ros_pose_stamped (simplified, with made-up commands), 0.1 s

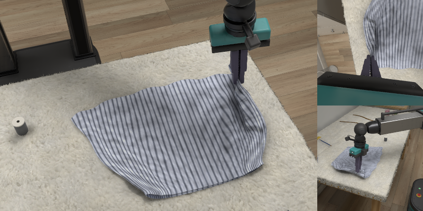R 658 509 55, 2 12 -99, -25 -96 -12, 3. Camera 1272 126 800, -61 17 -77, 29 96 -2
pose: {position: {x: 0.6582, y: 0.5092, z: 0.0552}, orientation: {x: -0.990, y: 0.126, z: -0.003, w: 0.061}}
gripper: {position: 0.0031}

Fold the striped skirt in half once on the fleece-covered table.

pose: {position: {x: 0.6574, y: 0.4733, z: 0.0679}, orientation: {x: -0.992, y: 0.064, z: -0.004, w: 0.113}}
gripper: {position: 0.0000}
